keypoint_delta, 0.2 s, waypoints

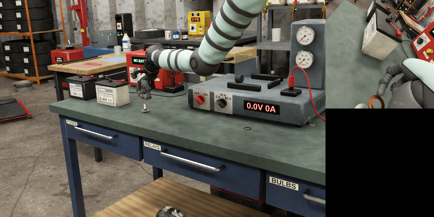R -104 415 1586, 0 100 0, -41 0 91, 13, tips 15 26 109, 22 63 110, 5 45 64, -12 42 58, -28 39 53. Base. Camera 475, -2 28 96, 100 6 0

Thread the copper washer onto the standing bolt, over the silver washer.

R500518501494500512504500488t501505498i500495498m500500500r500499501l500500500 B500500500
